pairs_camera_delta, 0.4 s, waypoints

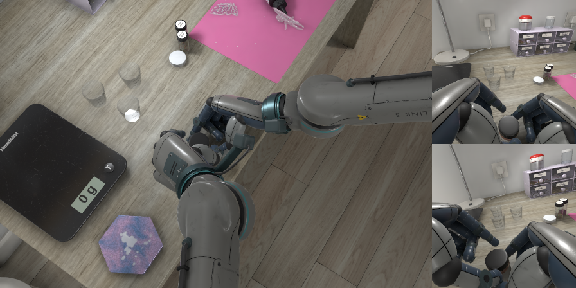R -28 2 793, -59 69 43, -62 -72 31, 11, tips 15 24 122, 16 66 123, 6 34 82, -9 30 75, -17 31 66. L -32 -3 763, 29 -16 94, 89 41 -21, 26, tips 15 -17 122, 15 -79 123, 6 -36 87, -8 -31 78, -18 -32 70. Camera 745, -2 -40 -92

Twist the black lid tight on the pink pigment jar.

R: position x=-1 y=+0 z=+0 grip=-11 thumb thumb_x=+2 thumb_y=+16 thumb_z=-4 index index_x=+1 index_y=-16 index_z=-3 middle middle_x=+0 middle_y=-2 middle_z=-7 ring ring_x=+0 ring_y=-2 ring_z=-6 little little_x=+1 little_y=-1 little_z=-5 | L: position x=+0 y=+0 z=-1 grip=+3 thumb thumb_x=-1 thumb_y=+3 thumb_z=+0 index index_x=+0 index_y=+0 index_z=+0 middle middle_x=+0 middle_y=+0 middle_z=+0 ring ring_x=+0 ring_y=-1 ring_z=-1 little little_x=+0 little_y=+0 little_z=+1
